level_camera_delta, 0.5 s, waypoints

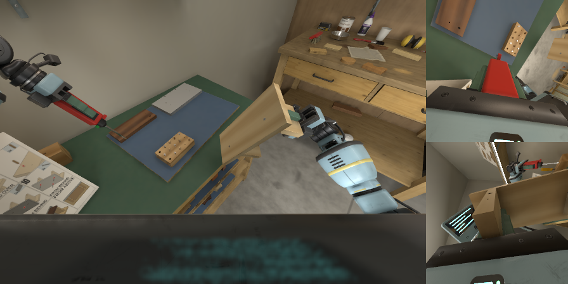R 180 292 340, -89 -43 -15, -45 88 16, 18. L -389 319 381, 43 90 8, 86 -38 -33, 42. Base. Head 0 50. Camera 584, 0 77 64, 100 0 0

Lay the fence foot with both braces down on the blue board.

R500498499500500502483 L369505496475442522490 B500500500
